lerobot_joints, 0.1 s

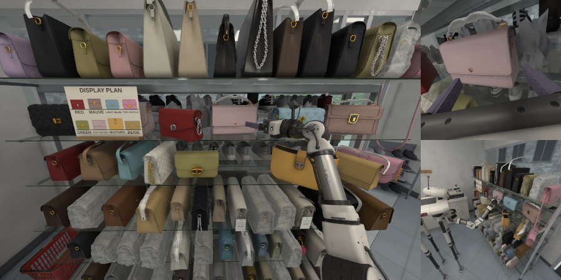R joints 57 83 -33 74 -79 59 -26, 880 -210 1388, 83 56 0, 56 -83 0, 110. Torso joints 661. Base. Head 0 17. Camera 263 0 1498, 96 0 -29, 0 -100 0
{"j1.pos": 57.5, "j2.pos": 82.9, "j3.pos": -33.3, "j4.pos": 74.3, "j5.pos": -78.6, "j6.pos": 58.9, "j7.pos": -26.4, "grip.pos": 100, "t1.pos": 660.9, "forward.pos": 0.0, "left.pos": 0.0, "turn_left.pos": 0.0, "pan.pos": 0.0, "tilt.pos": 17.1}

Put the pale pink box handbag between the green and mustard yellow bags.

{"j1.pos": 54.0, "j2.pos": 84.3, "j3.pos": -33.4, "j4.pos": 69.9, "j5.pos": -77.5, "j6.pos": 59.0, "j7.pos": -29.4, "grip.pos": 100, "t1.pos": 660.9, "forward.pos": 0.1, "left.pos": 0.2, "turn_left.pos": 0.0, "pan.pos": 0.0, "tilt.pos": 17.1}
